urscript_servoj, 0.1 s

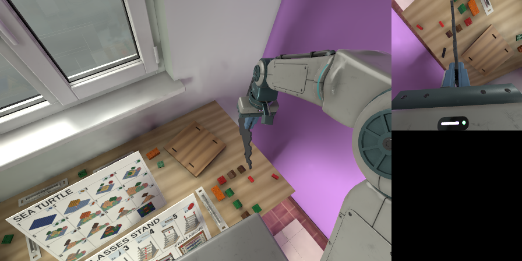R joints -59 29 6 99 -3 53 -1, 286 460 332, -1 0 -100, -92 39 1, 6. Torso joints 596. Base. Head 63 57. Camera -45 212 870, 24 48 -84, 89 -45 0
servoj([-1.0270, 0.4984, 0.1092, 1.7304, -0.0527, 0.9237, -0.0171])
rq_move(242)
set_torso([0.596])
set_base([0.000, 0.000, 0.0000])
set_head([1.1065, 0.9992])

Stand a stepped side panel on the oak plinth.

servoj([-1.0796, 0.5523, 0.1481, 1.7349, -0.0783, 0.8599, -0.0374])
rq_move(255)
